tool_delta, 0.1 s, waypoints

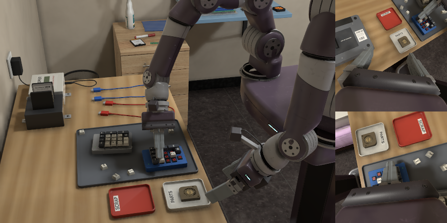R -26 733 1003, 5 80 -60, -100 -1 -9, 0. L 124 654 777, -61 73 30, 48 3 88, 94. Base. Camera 791, 0 51 86, 100 0 0

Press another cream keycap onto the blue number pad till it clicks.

R509516497493498508501 L500500499500500500500 B500500500
